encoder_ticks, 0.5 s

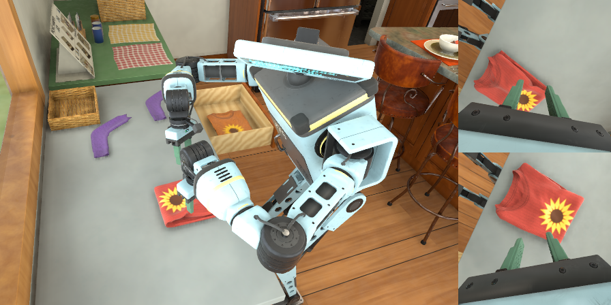R joints 104 38 -75 115 -92 87 -57, 444 -96 935, -1 25 -97, 74 65 16, 46. L joints 109 36 -80 111 88 -93 12, 455 117 935, -2 -9 -100, 89 46 -6, 45. Torso joints 406. Base. Camera 631 786 1741, -28 -70 -65, -94 33 5
3228,2476,1196,3353,998,3038,1399,46,3288,2454,1138,3313,3054,994,2190,45,406,0,0,2048

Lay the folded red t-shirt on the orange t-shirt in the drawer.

3199,2427,1189,3209,1008,3023,1492,43,3255,2393,1129,3174,3055,1018,1990,42,406,0,0,2048
